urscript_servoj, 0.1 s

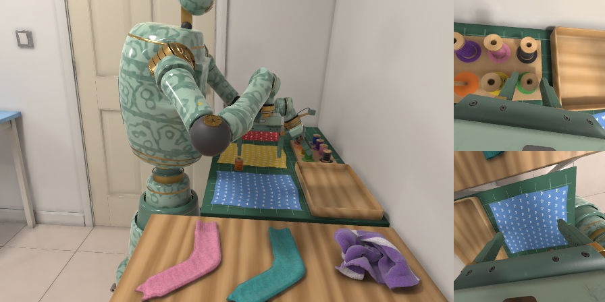R joints 52 59 -46 138 128 -137 30, 341 -250 163, 1 0 -100, -100 0 -1, 110. L joints 45 18 -51 97 45 -94 -111, 569 78 58, 57 -11 -82, -20 -98 -1, 45. Torso joints 309. Base. Camera 270 -1186 521, -3 93 -36, 100 5 4
servoj([0.9005, 1.0217, -0.8021, 2.4095, 2.2264, -2.3936, 0.5217]) # right
rq_move(0) # right
servoj([0.7774, 0.3186, -0.8964, 1.6888, 0.7824, -1.6363, -1.9408]) # left
rq_move(151) # left
set_torso([0.309])
set_base([0.000, 0.000, 0.0000])

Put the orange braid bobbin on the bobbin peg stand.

servoj([0.8952, 1.0206, -0.8011, 2.4084, 2.2215, -2.3929, 0.5193]) # right
servoj([0.7734, 0.3275, -0.8558, 1.7931, 0.8592, -1.7599, -1.9187]) # left
set_torso([0.310])
